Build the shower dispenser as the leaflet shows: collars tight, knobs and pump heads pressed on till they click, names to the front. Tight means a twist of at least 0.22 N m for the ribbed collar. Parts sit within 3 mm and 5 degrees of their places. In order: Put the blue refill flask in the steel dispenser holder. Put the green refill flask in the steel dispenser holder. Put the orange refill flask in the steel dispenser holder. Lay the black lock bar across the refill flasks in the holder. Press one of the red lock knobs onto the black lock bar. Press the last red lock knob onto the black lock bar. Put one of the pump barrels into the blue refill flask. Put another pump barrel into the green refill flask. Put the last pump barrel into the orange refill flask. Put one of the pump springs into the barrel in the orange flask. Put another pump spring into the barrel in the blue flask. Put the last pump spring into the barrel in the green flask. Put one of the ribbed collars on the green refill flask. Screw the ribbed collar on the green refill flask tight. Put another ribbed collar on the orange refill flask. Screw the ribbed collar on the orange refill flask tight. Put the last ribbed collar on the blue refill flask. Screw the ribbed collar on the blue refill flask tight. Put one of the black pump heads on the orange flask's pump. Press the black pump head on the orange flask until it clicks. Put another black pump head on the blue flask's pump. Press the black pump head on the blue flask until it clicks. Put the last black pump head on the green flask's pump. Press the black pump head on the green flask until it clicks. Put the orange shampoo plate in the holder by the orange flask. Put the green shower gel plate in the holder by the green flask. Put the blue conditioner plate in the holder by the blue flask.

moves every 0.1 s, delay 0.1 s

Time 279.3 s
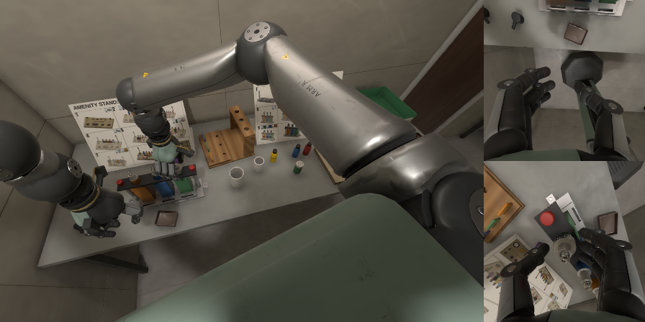C554 R443640344500600500477500403047t500467645i523531647m500532647r477530647e512541339 L428621289500600500597500522030t500525645i523470647m500478647r477470646e375518248 E474555

Rt500501500m500498500
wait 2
R502487500 L496503503500493500500t500506500i500501500m500493499r500501500
R503474500 L490508507500484500500t500509500i500498500m500490499r500498500
R509466503e506471499 L484512509500476500500t500510500i500496500m500490500r500496500
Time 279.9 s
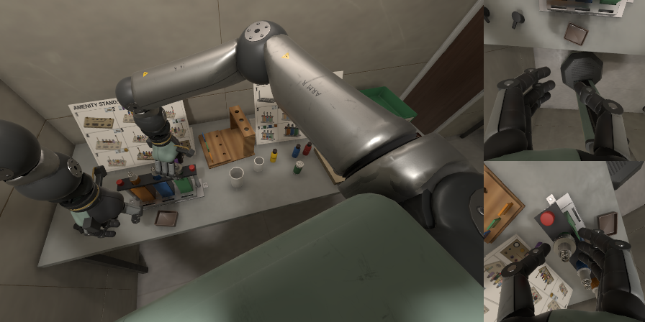C554 R443638344500600500477500403044t500468645i523530647m500530647r477530647e512540339 L427622289500600500596500527032t500526645i523470647m500476647r477470646e374519248 E474555

R517464507e516467502 L480514512500471500500
R531475513e529480509 L478515514500469500500
R543491518e538493514 L477516515501467500500
R547509520e537504514 L478517515501467500500m500499500
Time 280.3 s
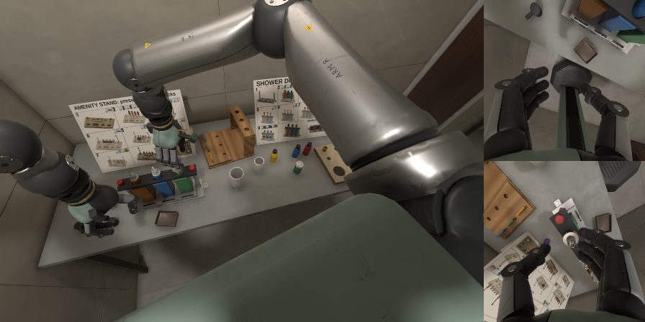C554 R453625349499600500477500403044t500468645i523530647m500530647r477530647e526528343 L417629296501600500573500568050t500535645i523466647m500467647r477466646e372526247 E474555

R544521518e533509512 L478517515500467500500
R538528515 L477517514500468501500
R532528512 L476516514500467501500
R523523508 L476516513501467500500
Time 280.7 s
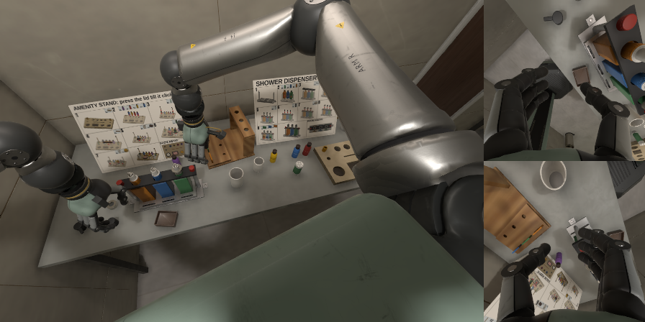C554 R470634356500600500477500403044t500468645i523530647m500530647r477530647e539533347 L406637302500600499532501595051t500535645i523466647m500466647r477466646e370533247 E474555

R514517504 L477516514501467500500
R507510502e503512502 L477517514500467500500
R503504501 L477517514500468501500
R502501500 L477517514501468501500e504512510
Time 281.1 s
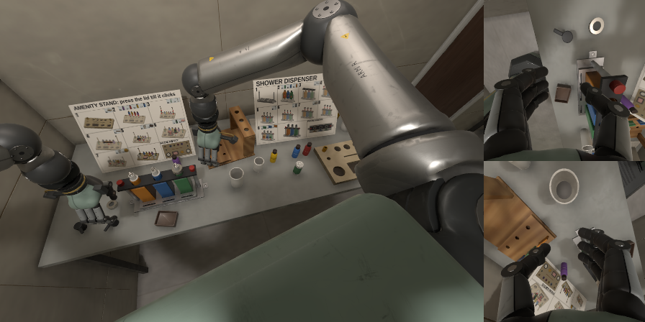C554 R475641359500600500477500403044t500468645i523530647m500530647r477530647e542537348 L395645308501600499481501598051t500535645i523466647m500466647r477466646e370540249 E474555

L477516514501467500500
L477517514501467500500
L477519514500468501500
L477522514500467501500
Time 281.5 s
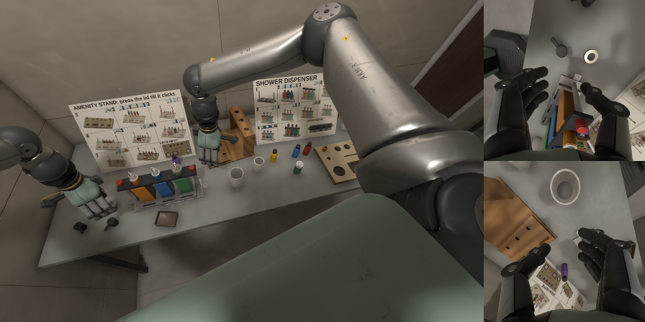C554 R475641359500600500477500403044t500468645i523530647m500530647r477530647e542537348 L385653315501600500437501577051t500535645i523466647m500466647r477466646e371546252 E474555

L477525514501467500500
L479526514501469500500
L481525512500472501500
L487522508500481501500
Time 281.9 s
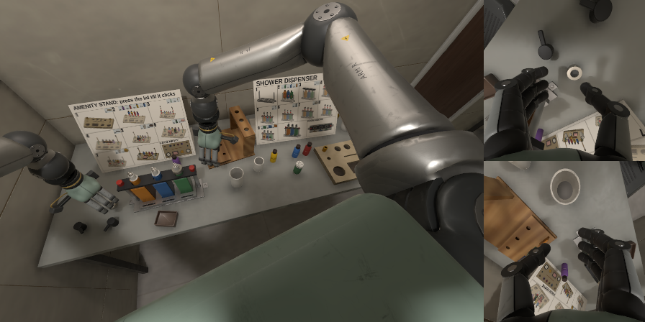C554 R475641359500600500477500403044t500468645i523530647m500530647r477530647e542537348 L375664321501600500408501538051t500535645i523466647m500466647r477466646e375556258 E474555

L494517504501490501500
L498510501501496500500
L500504499
L501501499
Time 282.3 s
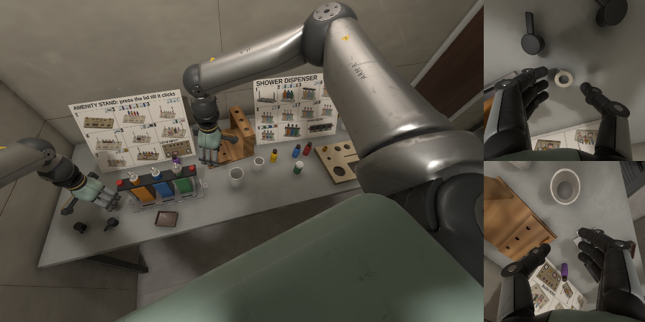C554 R475641359500600500477500403044t500468645i523530647m500530647r477530647e542537348 L371671323501600500403501525051t500535645i523466647m500466647r477466646e377560260 E474555

L501500499500500501500
hold
hold
hold
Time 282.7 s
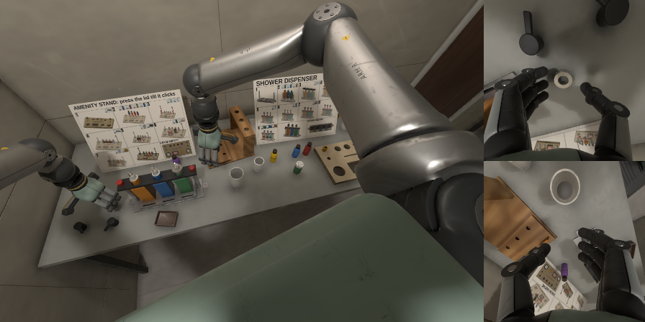C554 R475641359500600500477500403044t500468645i523530647m500530647r477530647e542537348 L371672323500600500403500525051t500535645i523466647m500466647r477466646e377560260 E474555

hold
L502498499
L502498500
hold
hold
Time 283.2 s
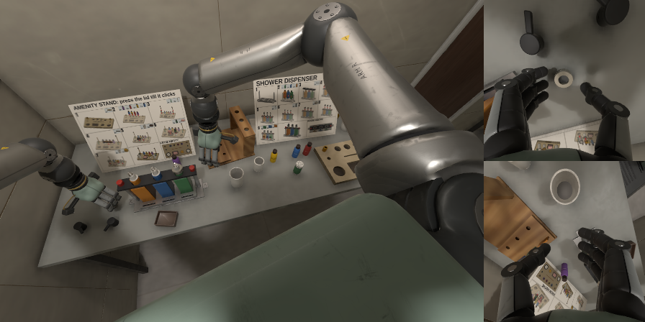C554 R475641359500600500477500403044t500468645i523530647m500530647r477530647e542537348 L372671324500600500403500525051t500535645i523466647m500466647r477466646e377560260 E474555

hold
L502508501
L502516503
L502518502
L501515500
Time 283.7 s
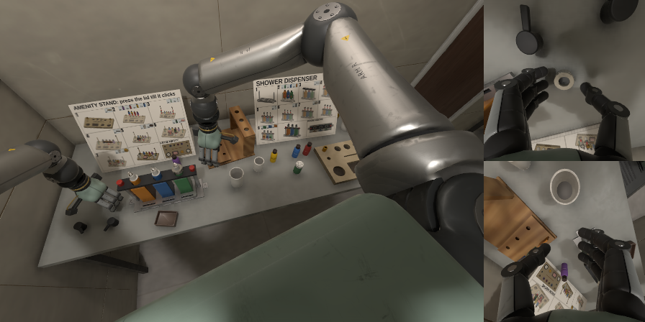C554 R475641359500600500477500403044t500468645i523530647m500530647r477530647e542537348 L372676325500600500403500525051t500535645i523466647m500466647r477466646e380564263 E474555

L501509499
hold
hold
hold
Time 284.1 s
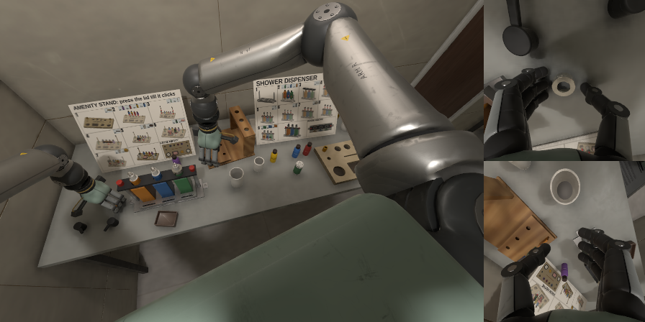C554 R475641359500600500477500403044t500468645i523530647m500530647r477530647e542537348 L372680325500600500403500525051t500535645i523466647m500466647r477466646e381566263 E474555

Lt500499500i500502500m500502500r500501500
Lt500495500i500505500m500505500r500505500
hold
Lt500495500i500505500m500505500r500504500
Lt500495500i500505500m500505500r500504500
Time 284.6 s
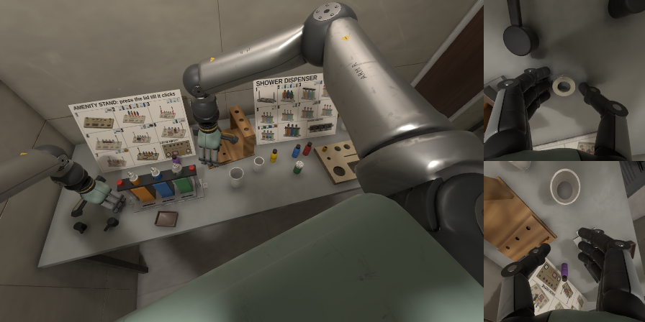C554 R475641359500600500477500403044t500468645i523530647m500530647r477530647e542537348 L372680325500600500403500525043t500531645i523471647m500471647r477470646e380566263 E474555

Lt500495500i500505500m500505500r500504500
Lt500495500i500505500m500505500r500504500
Lt500495500i500505500m500505500r500504500
Lt500500501i500505500m500501500r500504500
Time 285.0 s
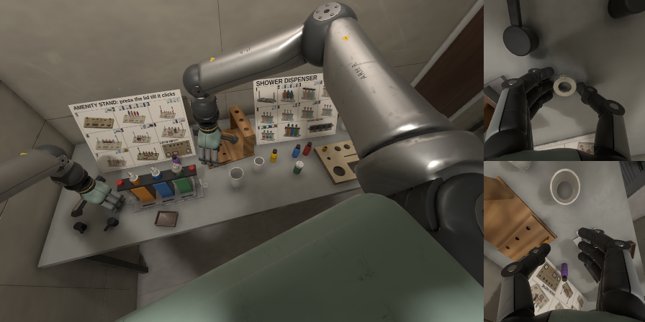C554 R475641359500600500477500403044t500468645i523530647m500530647r477530647e542537348 L372680325500600500403500525034t500527645i523477647m500475647r477475646e380566263 E474555

Lt500501500i500505500r500504500
Li500505500r500504501
Li500505500r500504500
Li500505500r500505500
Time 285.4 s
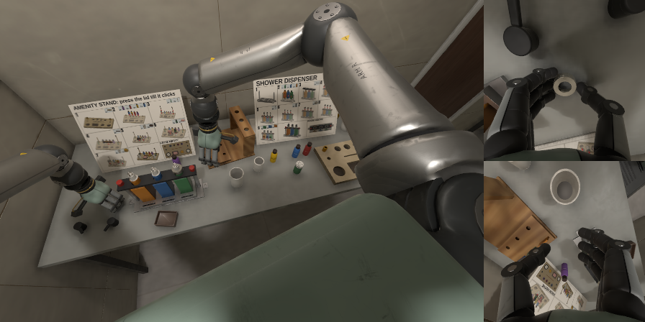C554 R475641359500600500477500403044t500468645i523530647m500530647r477530647e542537348 L372680325500600500403500525035t500528645i523482647m500475647r477479647e380566263 E474555

Li500505500r500505500
Li500505500r500505500
Li500505500r500505500
Li500505500r500505500
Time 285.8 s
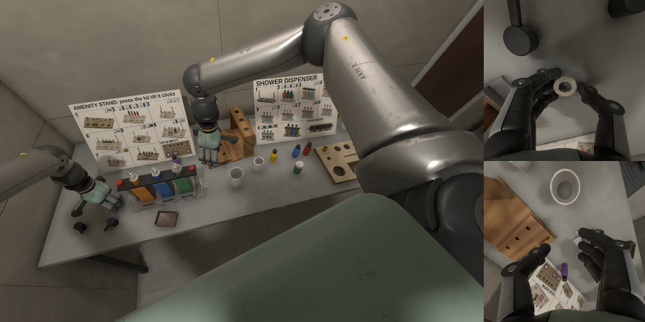C554 R475641359500600500477500403044t500468645i523530647m500530647r477530647e542537348 L372680325500600500403500525035t500528645i523488647m500475647r477485647e380566263 E474555

Li500506500r500505500
Li500506500r500505500
Li500506500r500505500
Lr500505500
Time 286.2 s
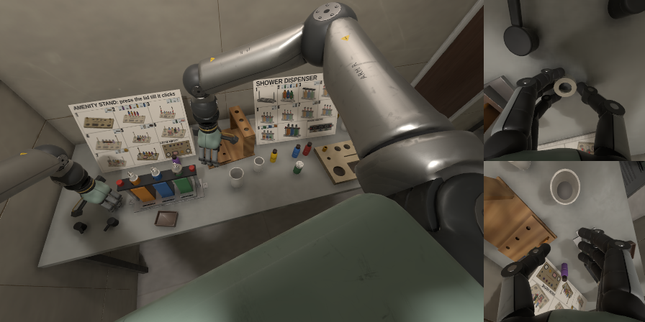C554 R475641359500600500477500403044t500468645i523530647m500530647r477530647e542537348 L372680325500600500403500525035t500528645i523493647m500475647r477490647e380566263 E474555

Li500502499r500503500
Lt500493498i500504497m500504499r500502498
Lt500486496i500507496m500507498r500505497
Lt500482494i500509496m500509497r500507496
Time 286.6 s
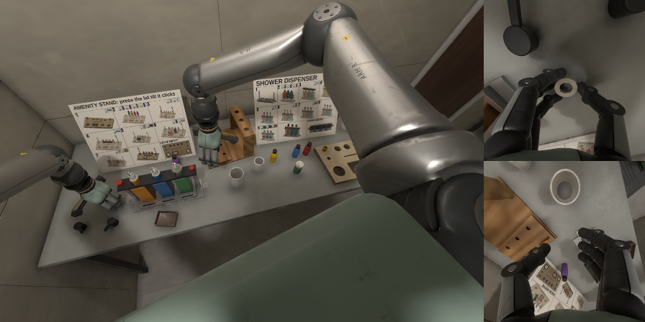C554 R475641359500600500477500403044t500468645i523530647m500530647r477530647e542537348 L372680325500600500403500525032t500527645i523495646m500477646r477492646e381566263 E474555

Lt500484495i500508497m500507498
Lm500508498r500508497
hold
hold
L501487499500499500500
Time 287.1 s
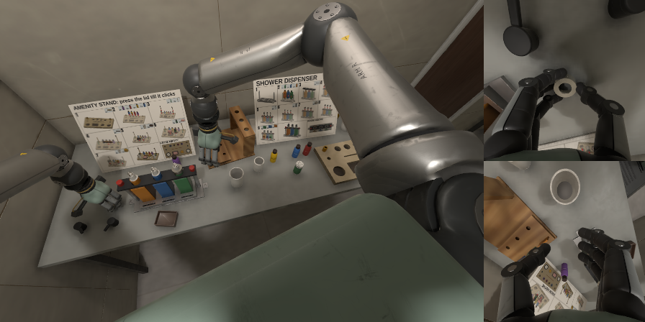C554 R475641359500600500477500403044t500468645i523530647m500530647r477530647e542537348 L372680325500600500403500525031t500526644i523495646m500478646r477492646e380566263 E474555

L502475499500498500500
L503463499501496500500e491478495
L505455499500493500500e492475494
L507450500500490500500e493476495
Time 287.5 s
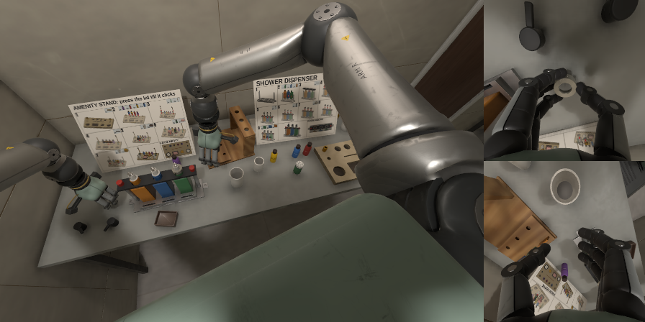C554 R475641359500600500477500403044t500468645i523530647m500530647r477530647e542537348 L373668325500600501402500520031t500526644i523495646m500478646r477493646e376556259 E474555

L510449501500487500500e495477496
L513451501499481500500e498478500
L517455503499475499500e502473504
L519463503500471499500e505472506
